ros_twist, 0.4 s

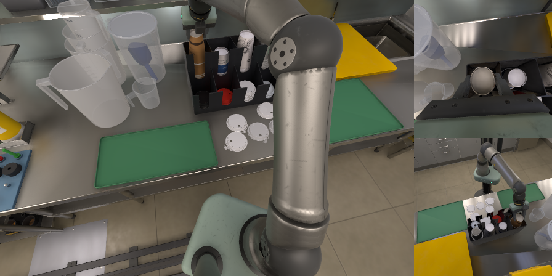R 617 448 286, 40 29 -87, 53 -84 -4, 54. Base. Head 20 60. Camera -5 173 672, 47 17 -87, 35 -94 0

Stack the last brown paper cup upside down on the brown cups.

twist: {linear: {x: 0.000, y: -0.001, z: -0.001}, angular: {x: 0.00, y: 0.00, z: 0.00}}
gripper: {position: 0.095}
cmd_vel: {linear: {x: 0.000, y: 0.000}, angular: {z: 0.000}}
head: {pan: 0.00, tilt: 0.00}
